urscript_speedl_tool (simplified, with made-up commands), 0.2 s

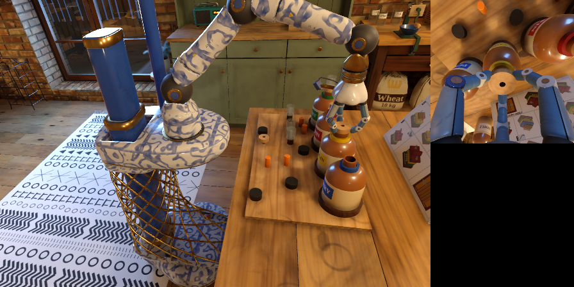R 346 470 707, 0 100 0, 92 -1 38, 41, tips 0 -28 145, 25 15 145, -25 15 145. Base. Camera 657, -4 58 81, 100 8 0

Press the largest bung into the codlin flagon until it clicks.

speedl(in_tool([-0.003, 0.001, 0.027, 0.01, 0.01, 0.00]), a=5)
rq_move(208)
set_thumb([0.000, 0.000, 0.000])
set_index([0.000, 0.000, 0.000])
set_middle([0.000, 0.000, 0.000])
set_base([0.000, 0.000, 0.00])
